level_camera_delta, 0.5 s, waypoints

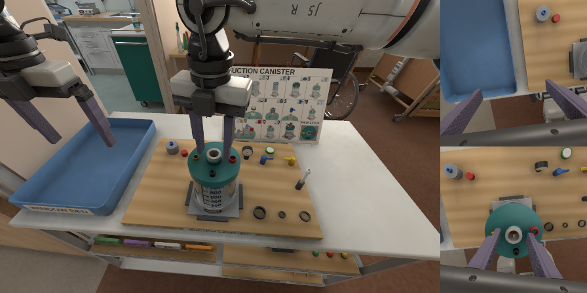R -15 277 266, 0 100 0, 95 0 -31, 53. L -325 262 289, 0 100 0, 100 0 -7, 128. Base. Head 3 45. Camera 506, 0 71 71, 100 0 0

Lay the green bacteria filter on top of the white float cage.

R515475515500501500500 L500501500 B500500500 E499500
